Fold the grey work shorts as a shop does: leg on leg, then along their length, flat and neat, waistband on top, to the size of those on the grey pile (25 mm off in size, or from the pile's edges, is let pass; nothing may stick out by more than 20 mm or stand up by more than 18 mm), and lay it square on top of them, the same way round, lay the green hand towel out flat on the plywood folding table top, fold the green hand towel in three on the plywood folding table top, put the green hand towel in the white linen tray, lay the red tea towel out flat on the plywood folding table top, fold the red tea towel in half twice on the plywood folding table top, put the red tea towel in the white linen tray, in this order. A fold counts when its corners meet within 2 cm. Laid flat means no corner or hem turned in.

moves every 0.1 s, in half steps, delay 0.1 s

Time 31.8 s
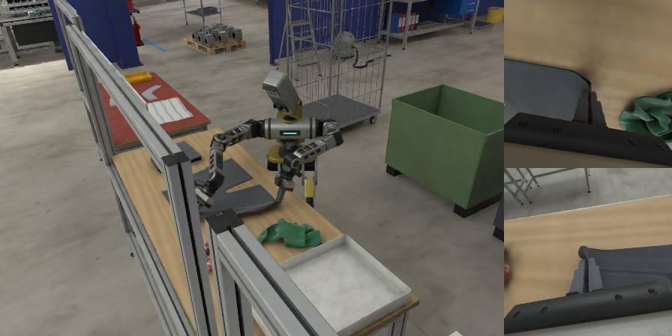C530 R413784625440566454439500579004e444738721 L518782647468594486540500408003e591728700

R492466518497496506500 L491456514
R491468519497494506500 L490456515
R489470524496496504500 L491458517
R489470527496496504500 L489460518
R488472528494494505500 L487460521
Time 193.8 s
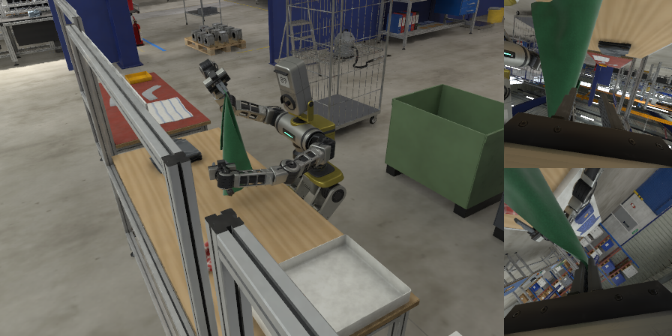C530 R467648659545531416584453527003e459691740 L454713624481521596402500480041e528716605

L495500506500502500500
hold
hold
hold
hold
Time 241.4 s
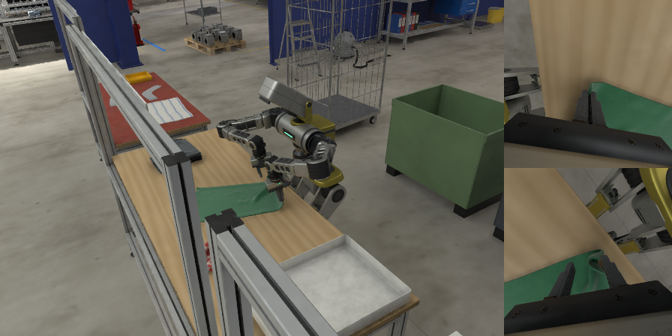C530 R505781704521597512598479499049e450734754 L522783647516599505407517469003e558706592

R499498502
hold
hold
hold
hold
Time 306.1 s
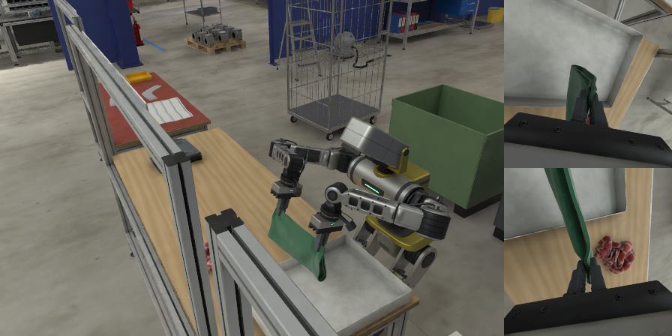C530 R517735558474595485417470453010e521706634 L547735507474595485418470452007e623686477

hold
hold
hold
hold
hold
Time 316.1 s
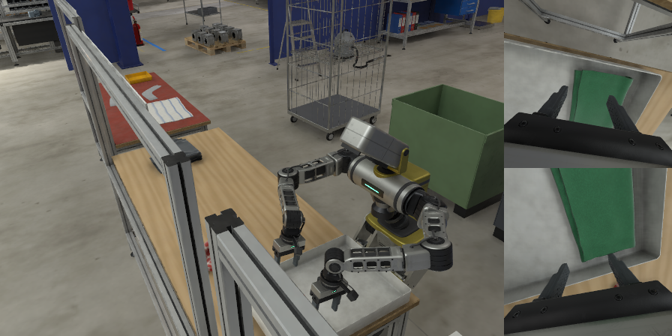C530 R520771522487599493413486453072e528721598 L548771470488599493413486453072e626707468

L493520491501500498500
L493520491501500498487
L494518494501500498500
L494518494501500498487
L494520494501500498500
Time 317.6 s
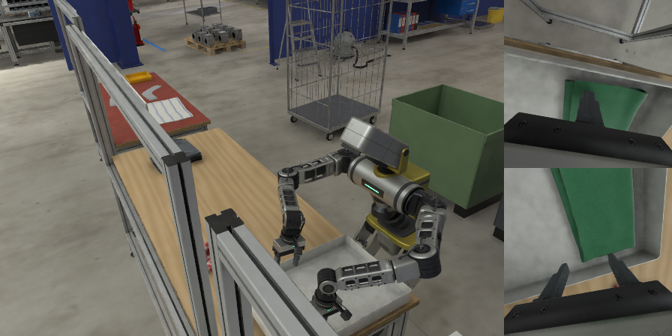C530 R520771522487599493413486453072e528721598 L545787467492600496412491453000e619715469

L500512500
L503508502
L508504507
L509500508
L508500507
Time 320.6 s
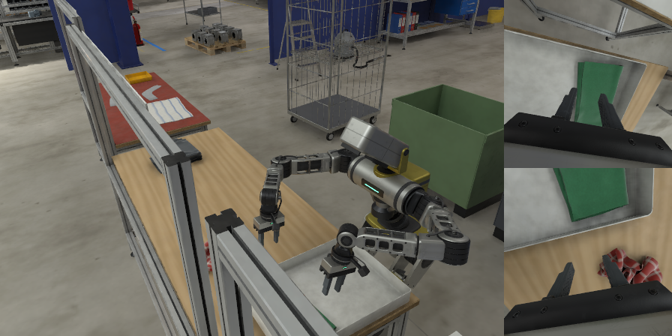C530 R504761547496600497412495452049e521717617 L555754479478597488415475454044e636701466

R459516573503500495497 L514476520495500509506
R459524569503500495500 L516472524493500512500
R456534560503500495500 L521468528494500515506
R452546542 L521468531494500515500e528486503
R454554524 L519474527493500512500
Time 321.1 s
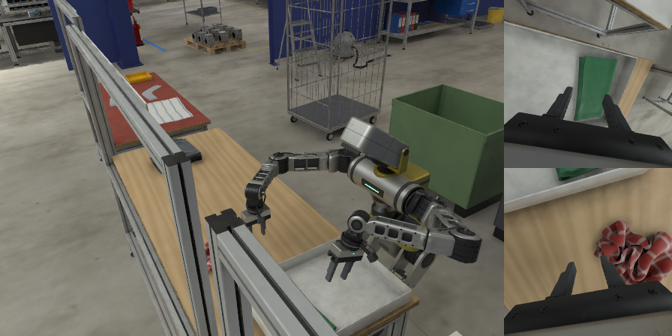C530 R492768565500600500412500452046e519721631 L559747486467593482418462456056e642699466

R471536511 L511486516
R490512501
L500500500
R500500500
R500500500500504500500
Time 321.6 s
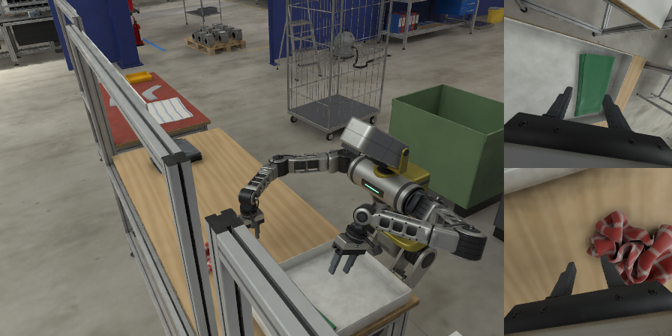C530 R487775567501600500412500452046e519724631 L561744488463591480420458457056e646697466

R500500500499516502500
R499500502497528501500
R499500502497534501500
R499500502497536501497
R499502502497536501500
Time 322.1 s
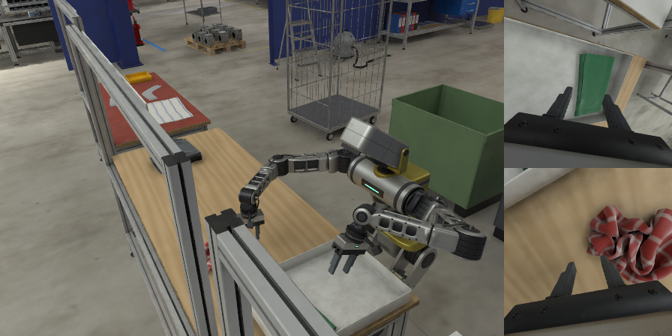C530 R487775567500600498404499472046e519724633 L561744488464591480420458457056e645697466

R499502502496534502500
R500504500496534502500
R499504502497536501500
R499504502497536501500
R500504500497534501497
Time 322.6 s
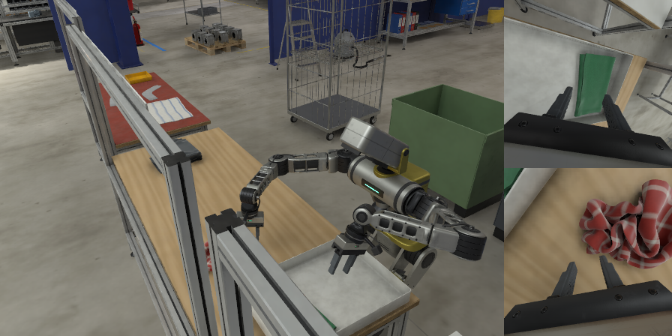C530 R486775568497600496400497507043e519725635 L561744488464591480420458457056e645697466

R502504501496534502500
R499504502496534502500
R499504502496534500500
R499506502496536500500
R499506502497536501500
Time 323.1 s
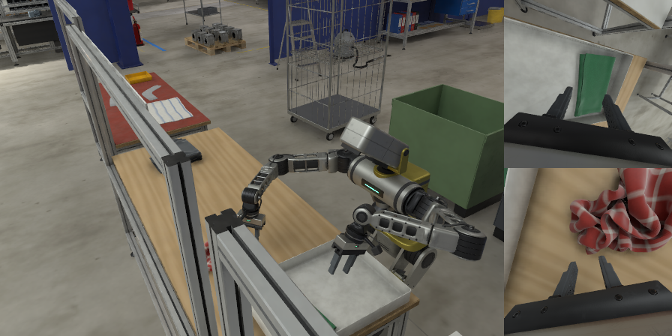C530 R486777568495600493408498539040e520726637 L561744488464591480420458457056e645697466

R500506500497534501500
R500508500496534502500
R500508500496536502497
R499508502497536501500
R499508502497534501500
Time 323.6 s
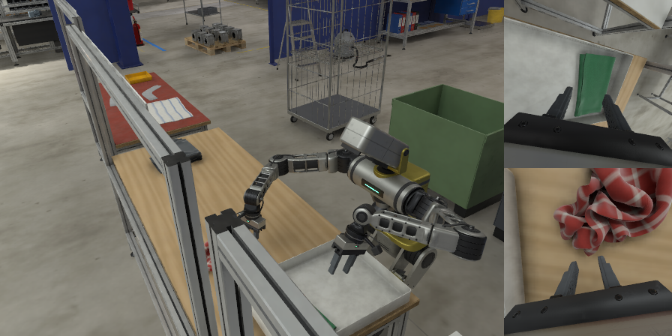C530 R486779568491599493427498568037e520728638 L561744488464591480420458457056e645697466

R500508500497534501500
R500510500497534501500
R500518500497528501500
R497528501497520501500
R494538499499512502500
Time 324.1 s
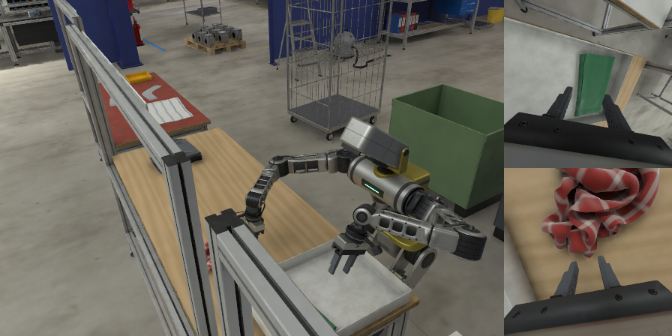C530 R486782569488599493450500587037e520729639 L561744488464591480420458457056e645697466

R492544498
R497530498
R498510499
hold
hold
hold
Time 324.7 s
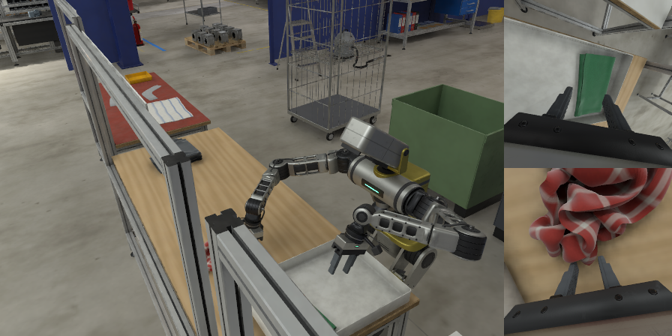C530 R485790568487599494453500588037e520733638 L561744488464591480420458457056e645697466

R500504500
R500508500
R500510500
R500510500
R500510500500498500500
R500510500
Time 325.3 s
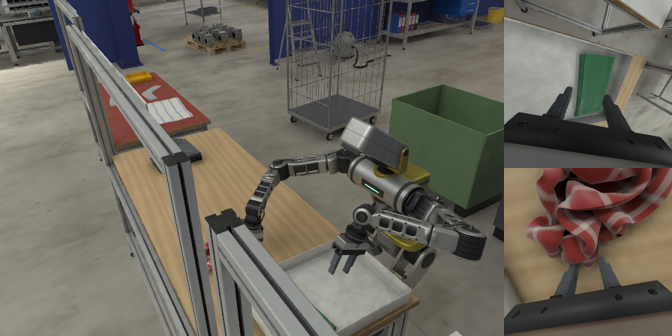C530 R485792568487599494453500588037e520734638 L561744488464591480420458457056e645697466

R501510498
R501510498
R500510500
R500510500501500498497
R500500500500500500500
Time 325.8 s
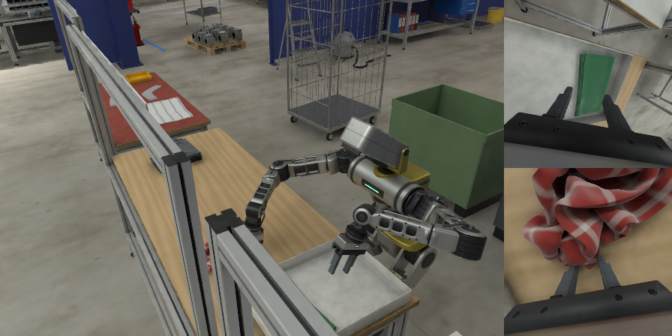C530 R485794568487599493452500588037e521735638 L561744488463591480420458457056e645697466

R499500502500500500500
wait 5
R500502500
R500504500
hold
R502504501501500498490
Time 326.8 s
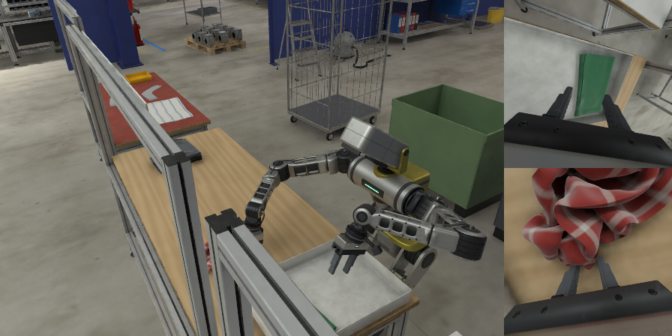C530 R485794568487599493452500588034e521735638 L561744488463591480420458457056e645697466

R502504501501500498490
R501506498
R500506500500500500503
R500506500500500500496
hold
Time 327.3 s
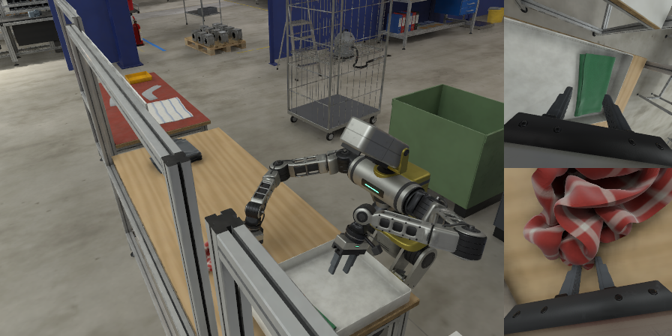C530 R485794568488599493452500588027e521735638 L561744488463591480420458457056e645697466

hold
R500504500
R500504500500500500491
hold
R500504500500500500503
hold
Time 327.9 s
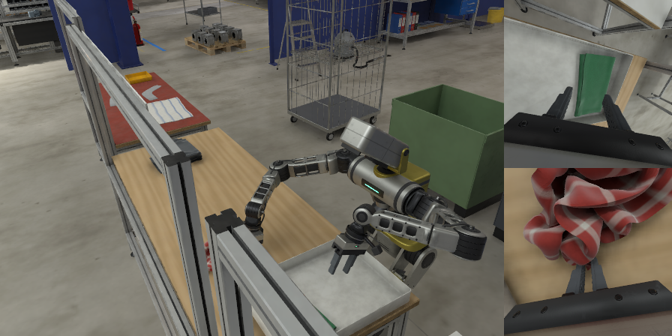C530 R485794568488599493452500588012e521735638 L561744488463591480420458457056e645697466

R500506500500500500493
R500506500500500500492
hold
R500506500501500498504
R500506500501500498495
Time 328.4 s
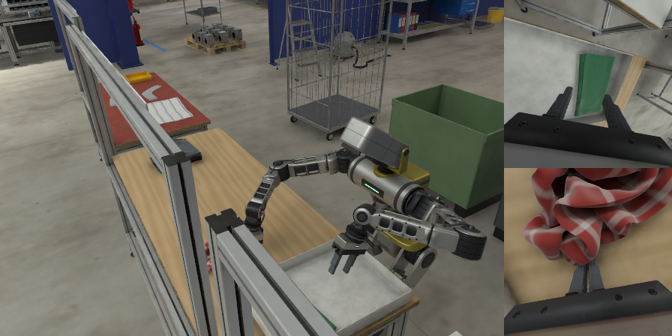C530 R485794568487599493452500588006e521735638 L561744489463591480420458457056e645697466

hold
hold
hold
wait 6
R510500506498500503500
R517492510498500508500
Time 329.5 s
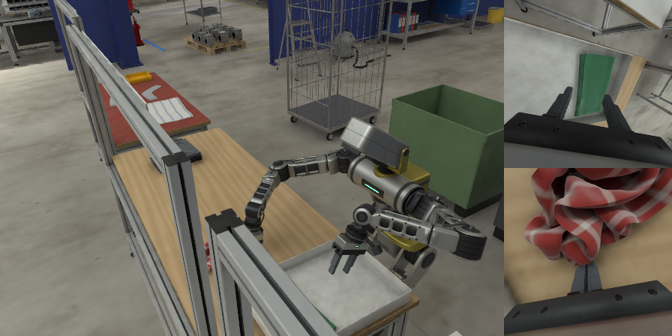C530 R485794568488599493452500588002e521735637 L561744488463591480420458457056e645697466

R519486511498500508500
R518480508496500507500
R516478509496500507500
R514476508496500507500
R514476508496500507500
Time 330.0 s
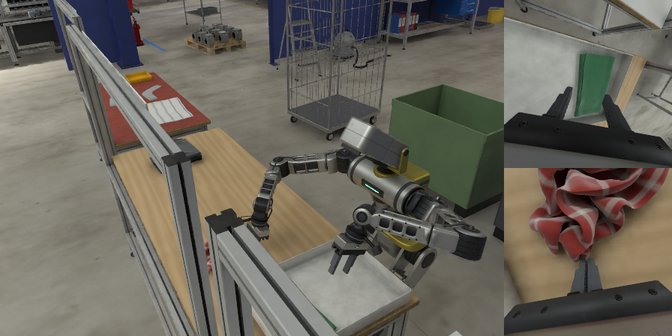C530 R490790571481598490452500588002e521734645 L561744488464591480420458457056e645697466

R512476507496500507500
R513474505497500505500
R512474507497500505500
R512474507497500505500
R510476506498500503500
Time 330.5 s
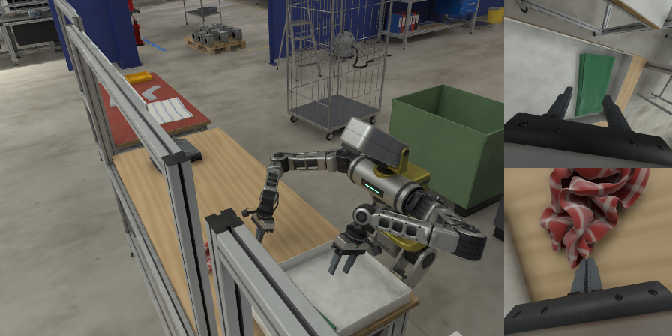C530 R493783573475596487452500588002e522731651 L561744488464591480420458457056e645697466

R506486501499500502500
R502496501
hold
hold
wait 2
R495460497495500509500
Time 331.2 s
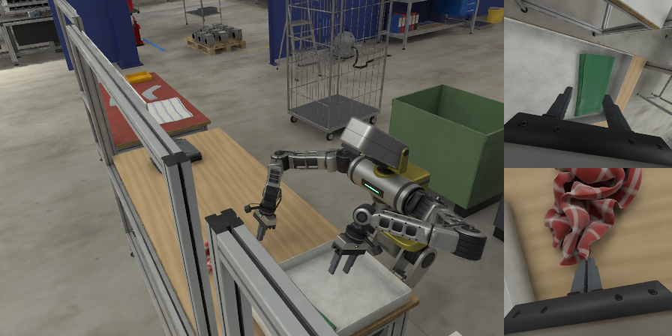C530 R495779573473595486452500588002e523730652 L561744488464591480420458457056e645697466

R491420495492500518500
R492406493490500522500
R491410492489500519500
R490408494489500519500
R492408493491500520500
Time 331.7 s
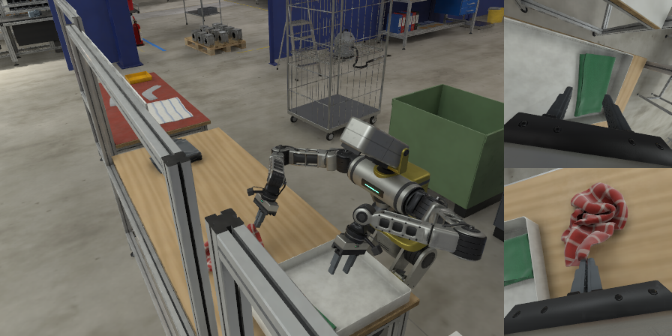C530 R493758572458588477452500588002e523724655 L561744488464591480420458457056e645697466

R492408493489498519500e502464504
R492408493490496517500
R494408494490496517500
R495408492491496516500
R493406491491494516500
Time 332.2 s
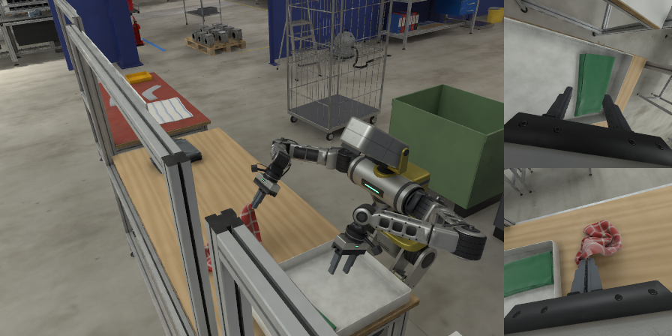C530 R491732570444577468450500587002e523716656 L561744488464591480420458457056e645697466

R493406491491494516500
R495408492489496515500
R495408493489496515500
R495408493491494516500
R496406491491494516500
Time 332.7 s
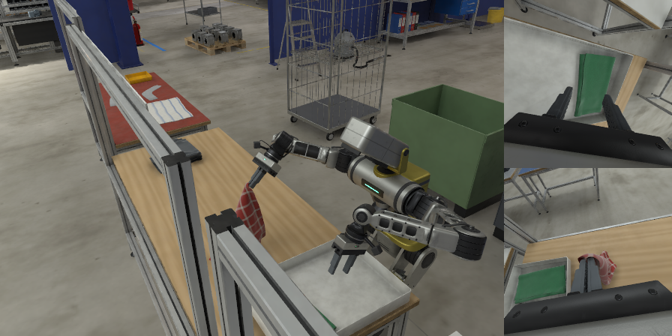C530 R489706568436565458446501584002e524708653 L561744488464591480420458457056e645697466

R498406492490494517500e506464490
R500406493490496517500e508464491
R500406493489496515500e507468488
R501408491489494515500
R504406493489494515500
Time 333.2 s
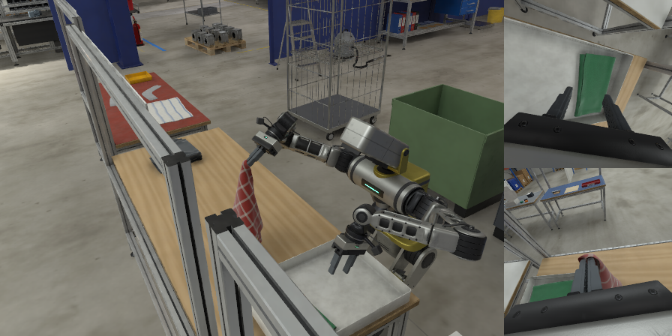C530 R489680566430551450442500581002e525699650 L561744488464591480420458457056e645697466

R506406494490494513500
R507406492490494513500
R506408490490494513500
R509408489490494513500
R511406490488492512500
